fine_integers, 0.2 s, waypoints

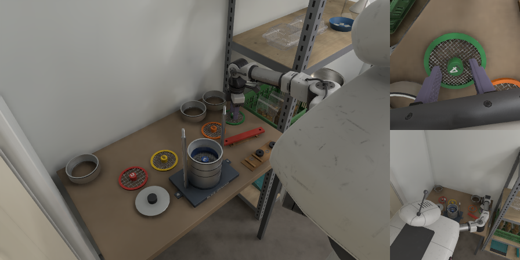R 767 -320 27, -1 1 -100, -85 52 1, 46. Base. Camera 120 394 809, 58 -44 -68, -62 -79 -2
76708,-32040,2744,15400,-27377,-225,4631,0,0,0

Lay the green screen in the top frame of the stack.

76715,-32037,2155,15406,-27381,-200,632,-33,0,0
